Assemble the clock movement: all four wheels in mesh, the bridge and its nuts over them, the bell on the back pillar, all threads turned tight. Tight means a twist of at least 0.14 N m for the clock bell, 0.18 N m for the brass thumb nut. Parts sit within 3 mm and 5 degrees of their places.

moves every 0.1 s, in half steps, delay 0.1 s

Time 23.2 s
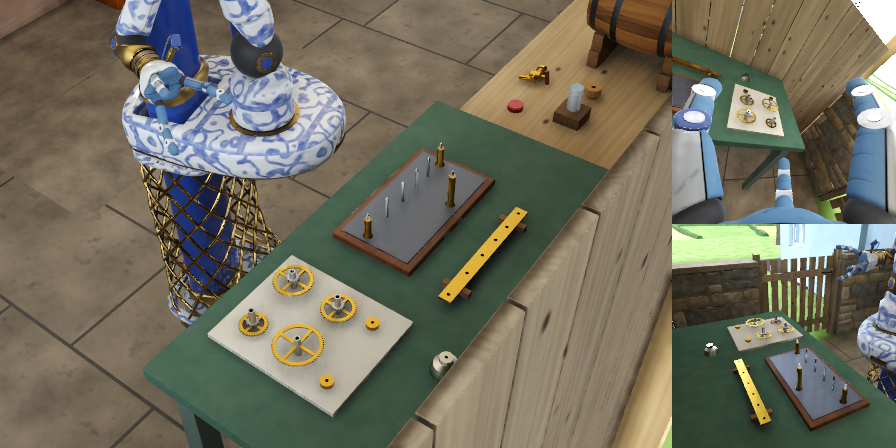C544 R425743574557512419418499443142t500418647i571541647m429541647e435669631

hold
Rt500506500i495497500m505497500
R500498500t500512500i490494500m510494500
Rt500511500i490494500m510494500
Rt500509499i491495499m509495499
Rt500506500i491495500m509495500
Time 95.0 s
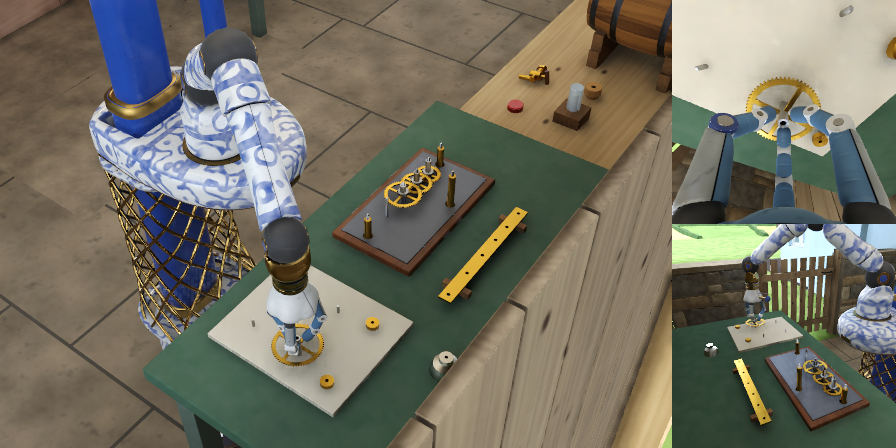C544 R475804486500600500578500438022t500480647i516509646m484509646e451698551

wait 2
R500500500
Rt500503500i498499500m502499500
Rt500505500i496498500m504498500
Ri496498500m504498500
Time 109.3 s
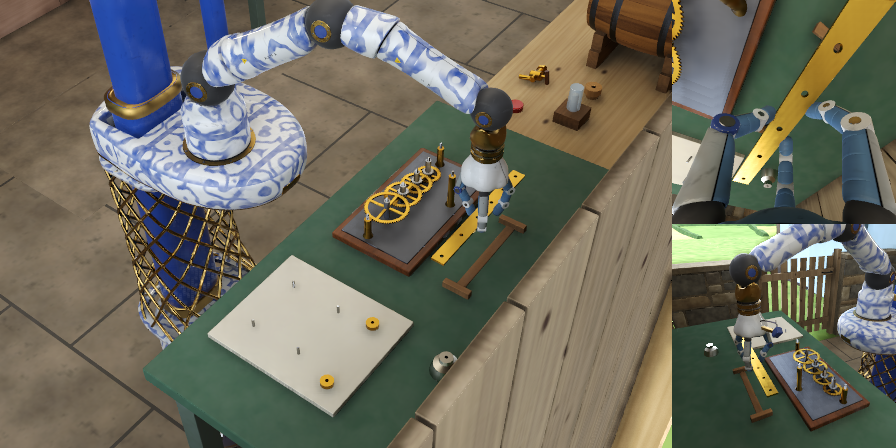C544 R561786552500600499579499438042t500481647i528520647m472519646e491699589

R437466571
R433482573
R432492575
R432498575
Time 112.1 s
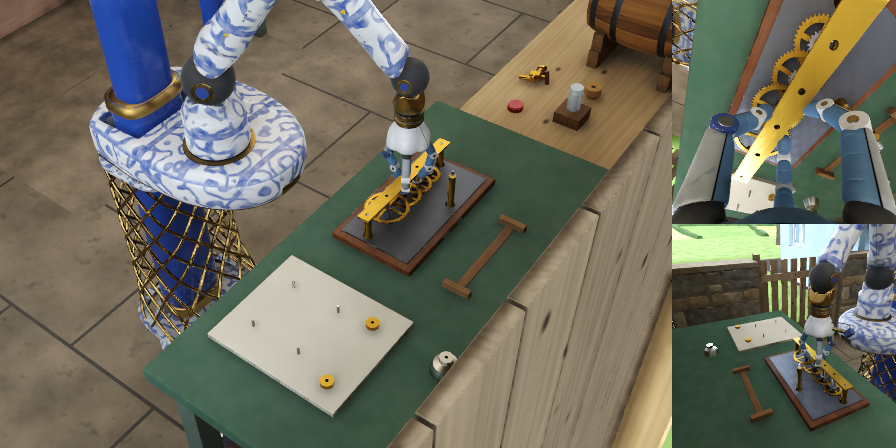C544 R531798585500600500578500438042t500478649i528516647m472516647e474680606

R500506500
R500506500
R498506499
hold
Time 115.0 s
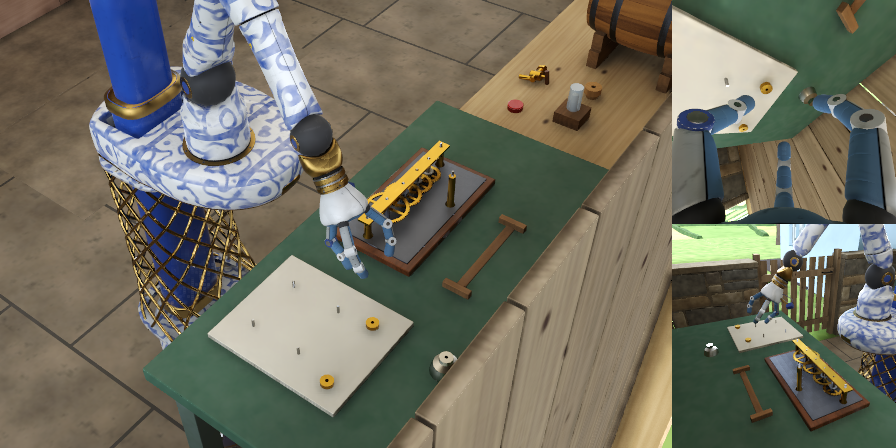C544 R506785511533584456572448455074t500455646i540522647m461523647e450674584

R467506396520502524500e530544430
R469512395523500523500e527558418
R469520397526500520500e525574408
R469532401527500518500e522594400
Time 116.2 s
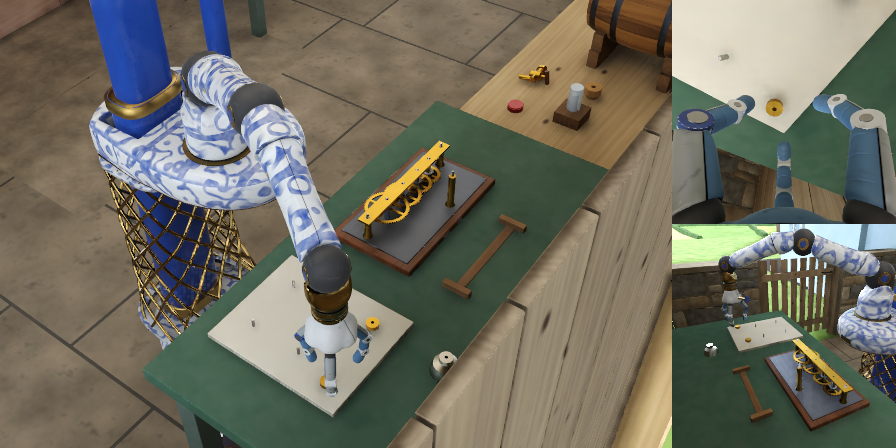C544 R491803469500600500583500445074t500455646i540522647m461523647e461719542

hold
hold
R500500500
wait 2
R494504499t500505500i495497500m505497500
R486512498t500511500i490495500m510494500
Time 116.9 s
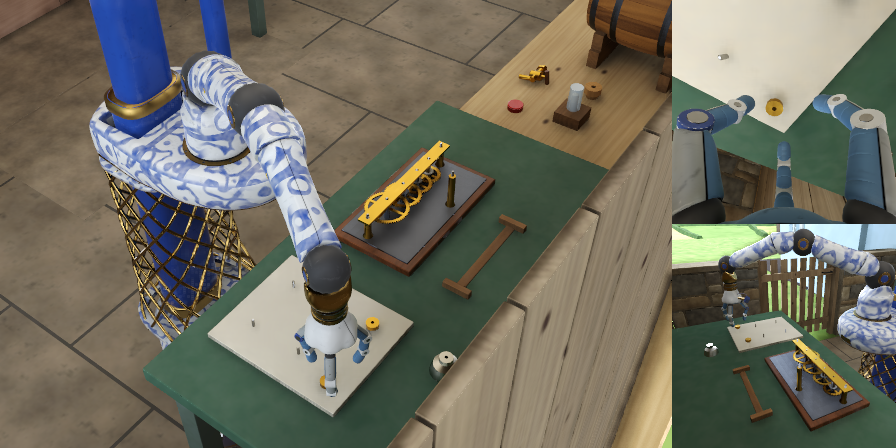C544 R491803469500600500583500445074t500455646i540522647m461523647e461719542

R483524499t500512500i489494500m510494500
R485536500t500512500i489494500m511494500
R492534499t500506500i495497500m504497500
R496526498t500506498i492495497m508495497
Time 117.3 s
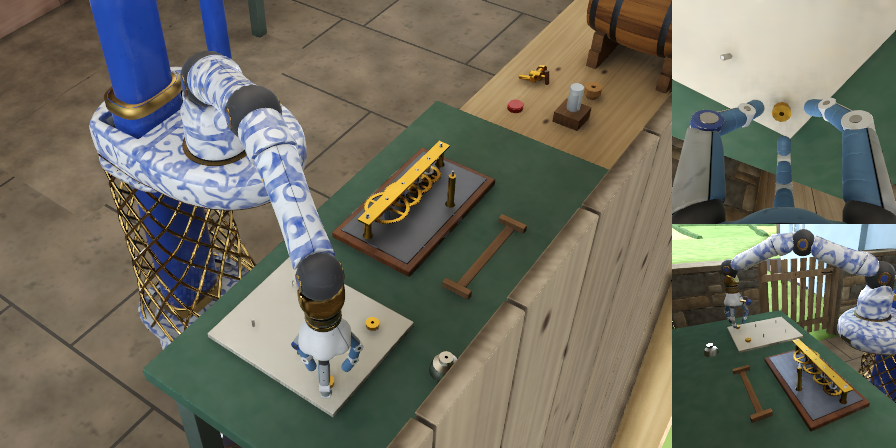C544 R488809469500600500583500445046t500469647i527516647m473516647e460721541

R500516500t500502500i498499500m502499500
Rt500501500i498499500m502499500
R500502500t500508498i490494497m510494497
Rt500501500i499499500m501500500
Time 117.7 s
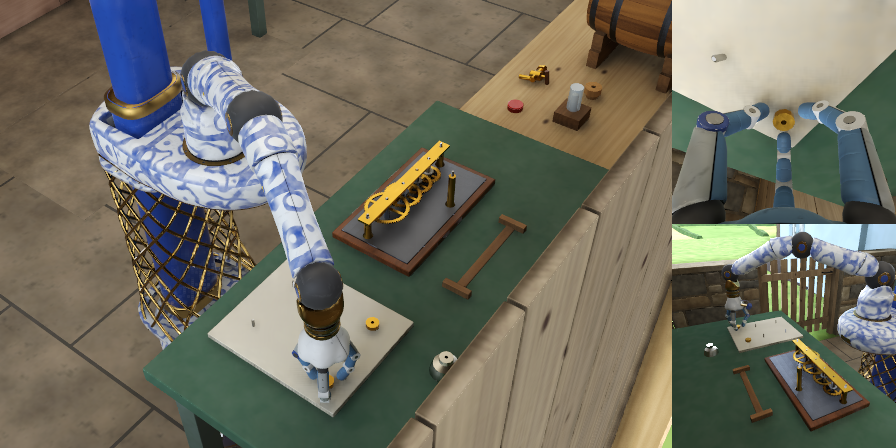C544 R488812469500600500583500445038t500472646i524514646m477513646e460722540

Rt500502500i497498499m503498499
Rt500508498i490494496m510494496
Rt500502501i499500501m501500501
Rt500501501i500500502m500500502
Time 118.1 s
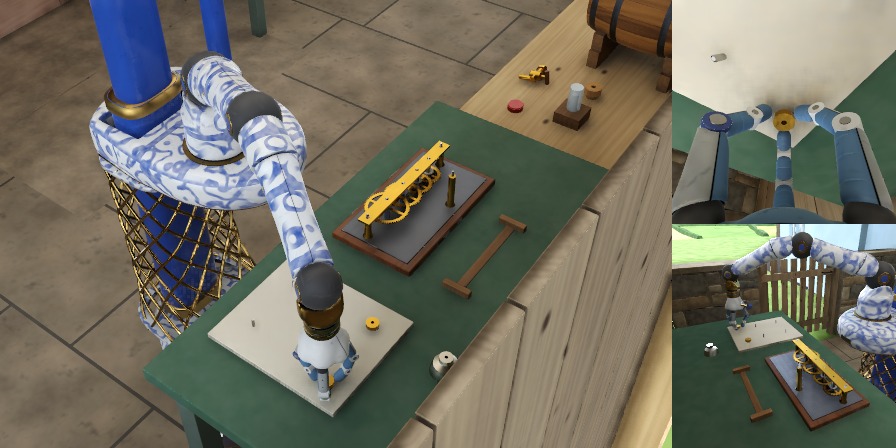C544 R488812469500600500583500445022t500479645i516509644m484509644e460722540

Rt500501500i499500500m501500500
Rt500508497i490494496m510494496
Rt500512495i485491492m515491492
Rm513492493
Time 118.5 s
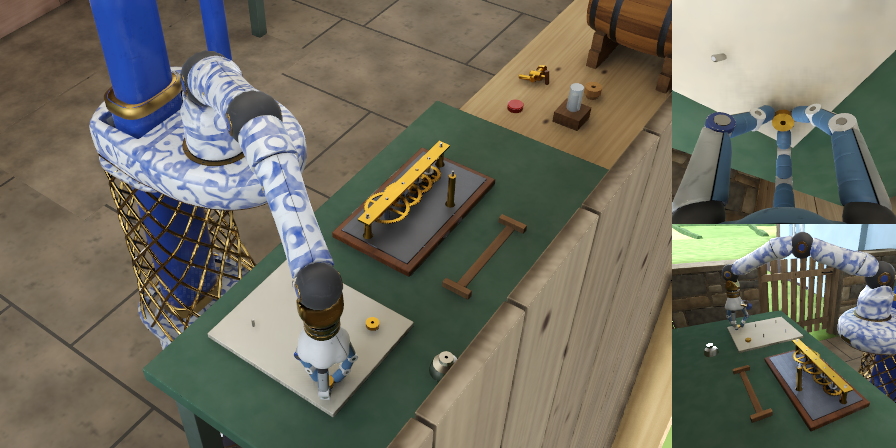C544 R488812469500600500583500445021t500480645i515509645m485509645e460722540

Ri488493494
hold
hold
R499486502498500499500m512494494
R501474507493500497500
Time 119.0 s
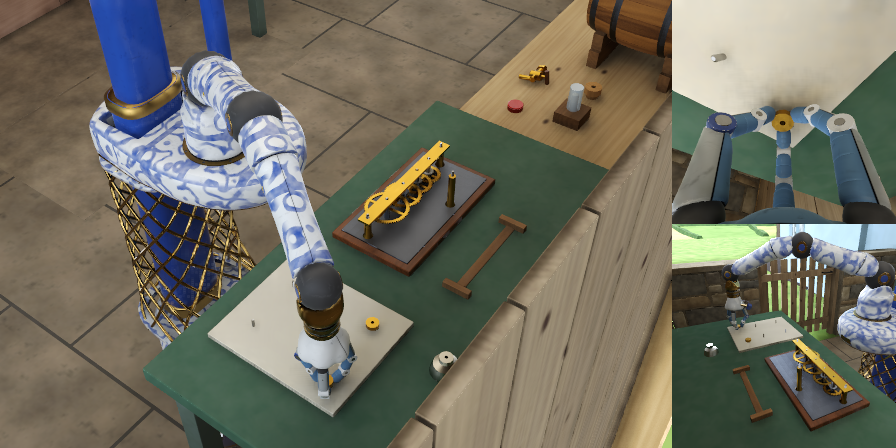C544 R488812469500600500583500445020t500480645i515508645m485508645e460721541

R507462529482498492500
R513458556471498487500
R516460583465498485500
R520468600462498481500
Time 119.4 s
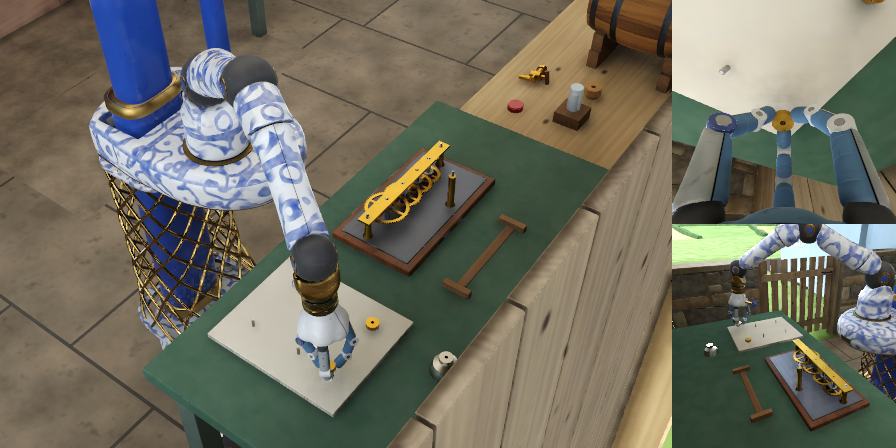C544 R490804476508598483583484447020t500481645i515508645m485509645e458697555

R521474607464498478500
R519478611465496476500
R519478611469496476500
R518478608475496478500
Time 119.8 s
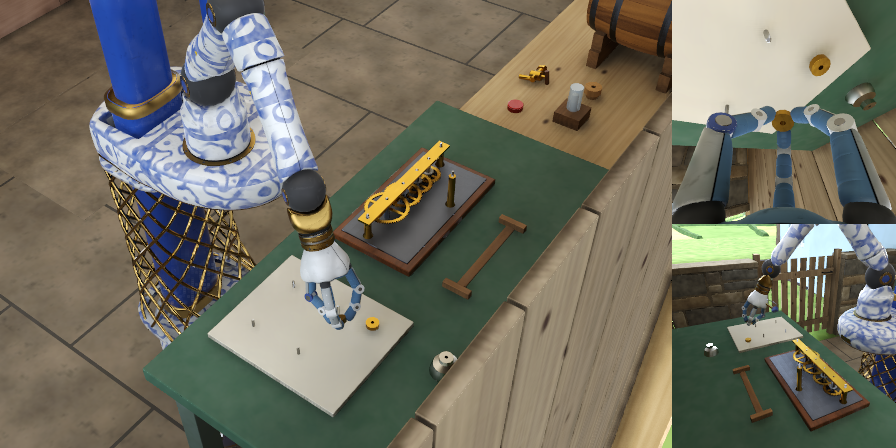C544 R495798499525587457579456457020t500481645i515509645m485509645e452680574

R522478605491494485500
R523478602509494495500
R522478599524494506500
R525478598535494515500
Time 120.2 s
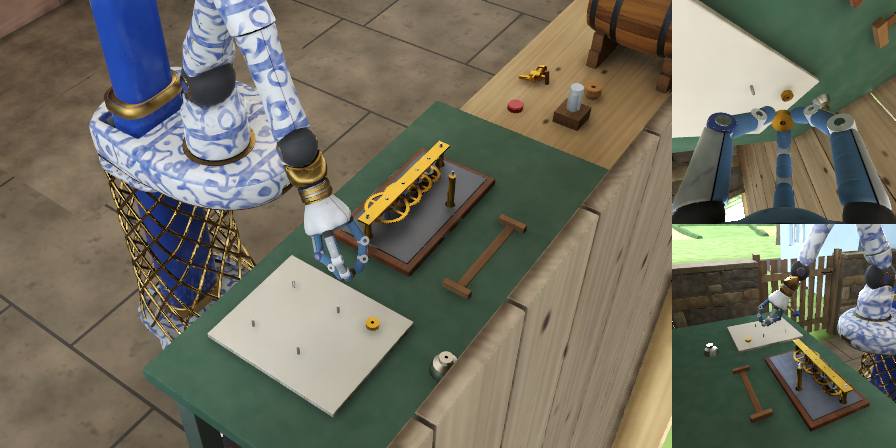C544 R500792521533583455576448461020t500481645i515508645m485509645e449673588

R529478598542494523500
R529476598546496531500
R526478596540498533500
R524486591532498531500
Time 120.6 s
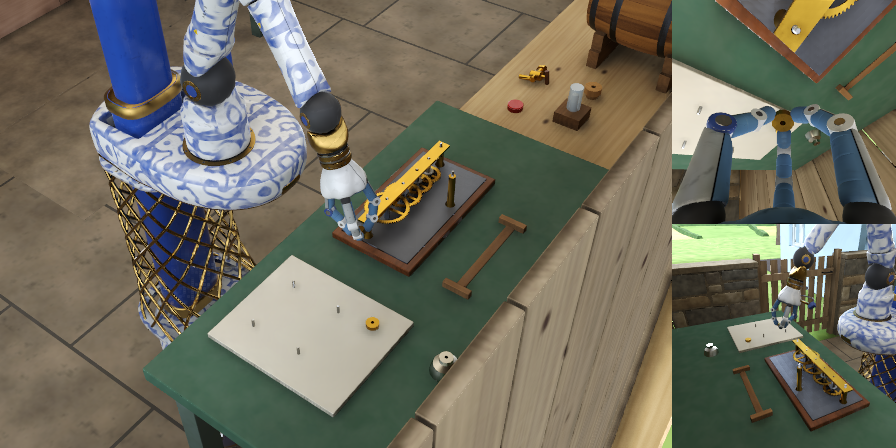C544 R505787544519597483585475453020t500481645i515508645m485509645e453671598

R520506574526498526500
R515522550519498521500
R507526525511498514500
R503520508
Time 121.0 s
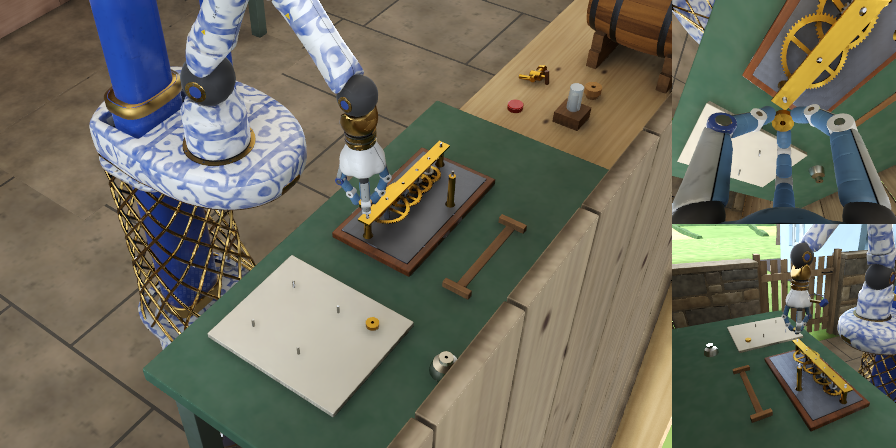C544 R508790559501600499588498452020t500481645i515508645m485509645e460674598

R500512500502500501500
hold
hold
hold
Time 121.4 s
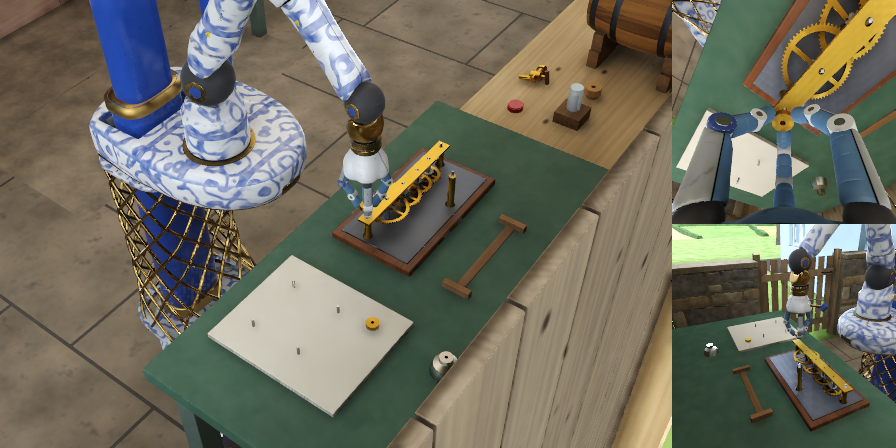C544 R508792559500600500588500452020t500481645i515508645m485509645e461675597

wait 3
R500502500
R501506498502500501500
R503510497
R503510497502500501500
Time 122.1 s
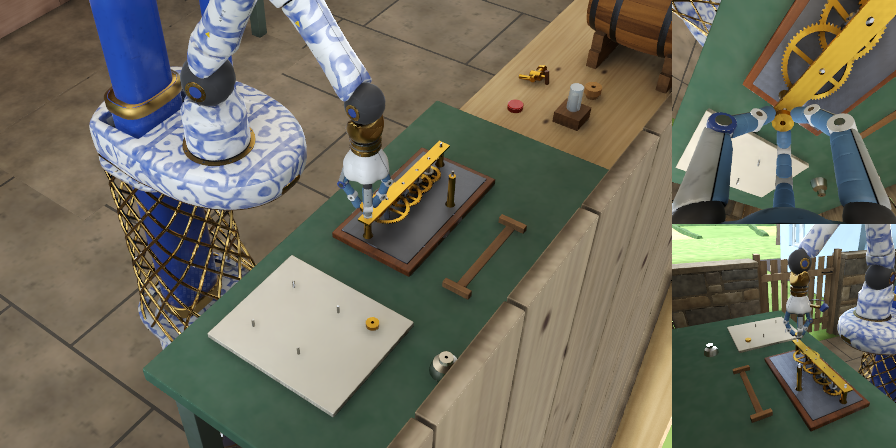C544 R509793559500600501588501452020t500481645i515508645m485509645e463675596

R501508498
R500508500
R500508500
R500508500
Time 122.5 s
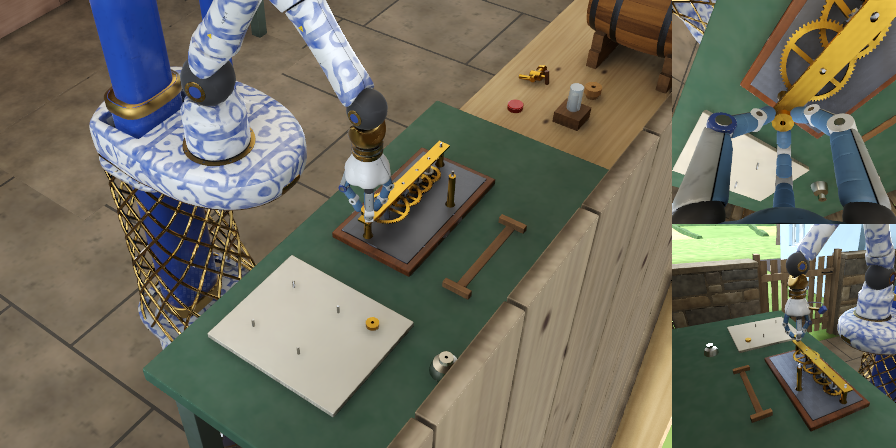C544 R509795559499600501588501452020t500481645i515508645m485509645e464676595

R500508500
R500506500
R500504500
hold
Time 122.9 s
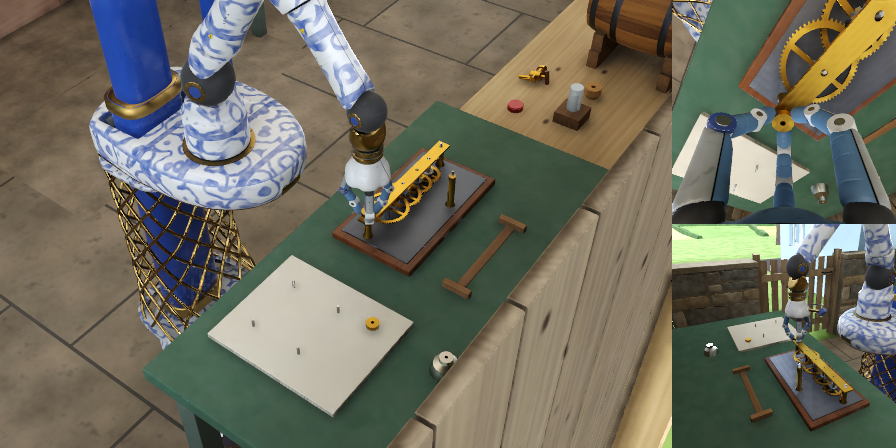C544 R509796559500600501588501452020t500481645i515509645m485509645e465677595

Ri487493493m511492494
hold
R500504500500504500500t500512495i486492492m513491493
R498504499500520500500t500514493i483491490m516490491
R498504499500542500500i483490490
R500504500499572502500
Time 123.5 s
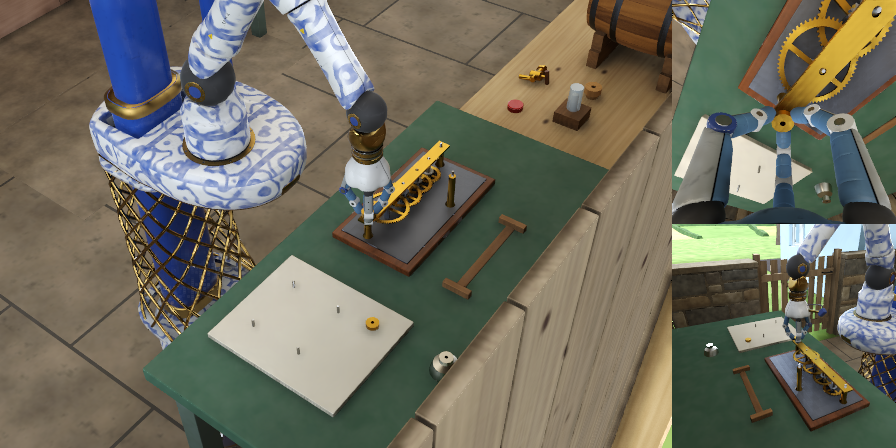C544 R509796559500600501582501443019t500481645i515508645m485508644e465677596

R500504500499598502500m516490491
R500504500500610500500
R499504502500610500500
R500504500499610502500
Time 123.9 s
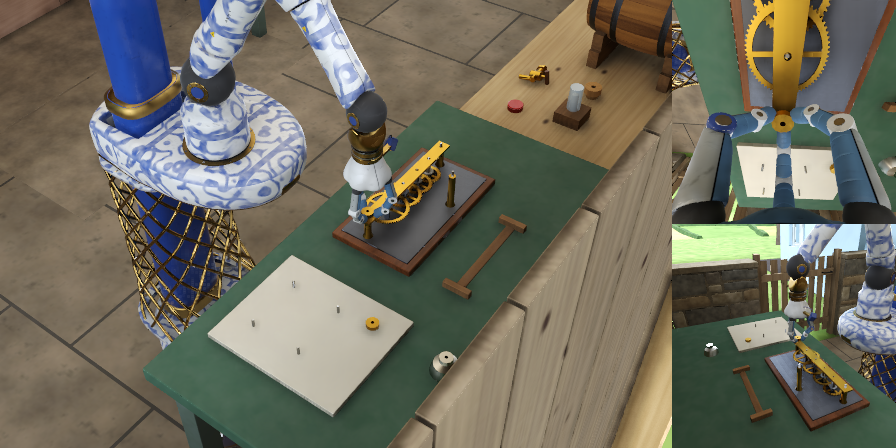C544 R509796558500600501524501403019t500481645i515508644m485508645e468677599

R500504500497610501500
R500504500498612499500
R500504500500610500500
R500504500500612500500e527510529
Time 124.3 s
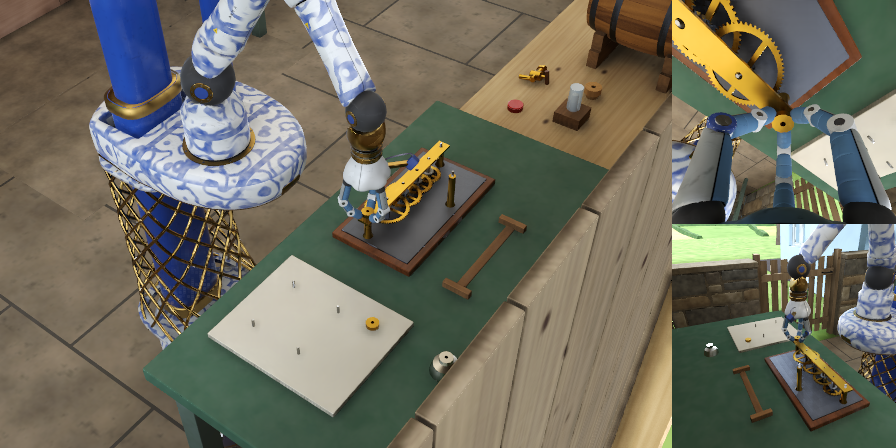C544 R509796559500600500445500417019t500481645i515508644m485508645e471678604

R500504500500612500500
R500504500500612500500
R501504498499612502500
R501504498499610502500
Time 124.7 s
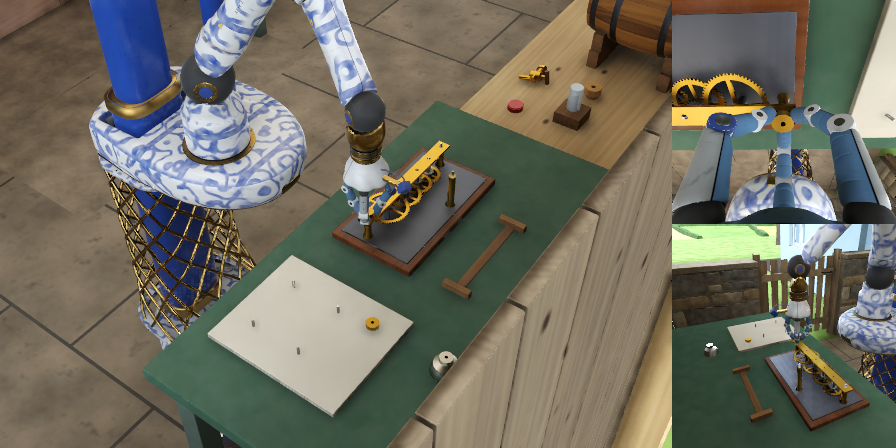C544 R509796559500600500401501484019t500481645i515508644m485509645e476680610

R501504498500612500500
R501504498498612499500m517490490
R501506498499606502500
R501504498499568502500
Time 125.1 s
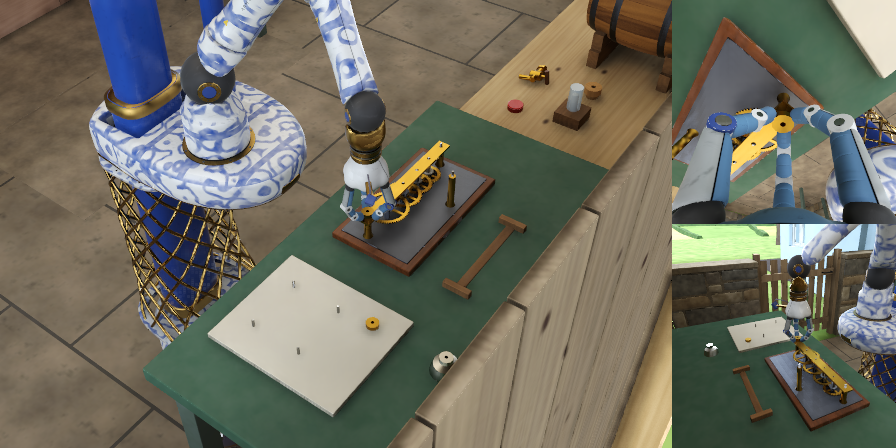C544 R509796559501600500421500562019t500481645i514509644m485509645e481684617

R499504497500528500500
R499504497500506500500
hold
R500500500500500500500
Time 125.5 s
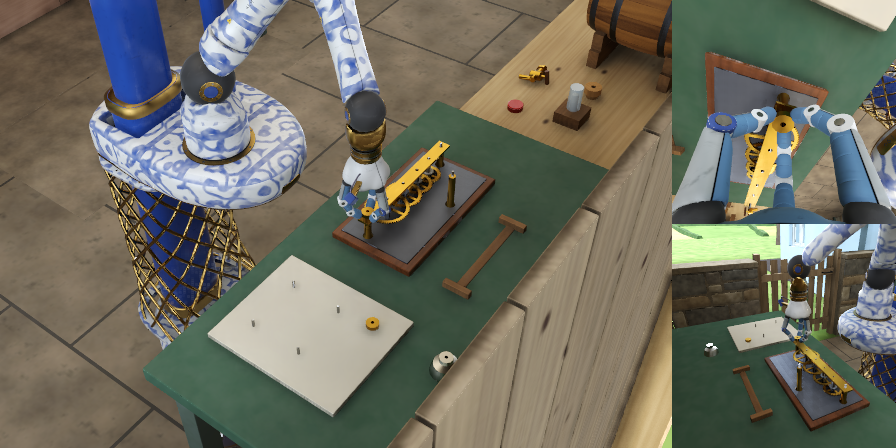C544 R509796559500600500436500577019t500482645i514509644m485509645e482685618

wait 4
Rt500508497i490494495m511493494
Rt500501499i498499499m502499499
Rt500499500i501500500m499500500
Rt500499500i501501500m499501500
Rt500498500i501501500m499501500
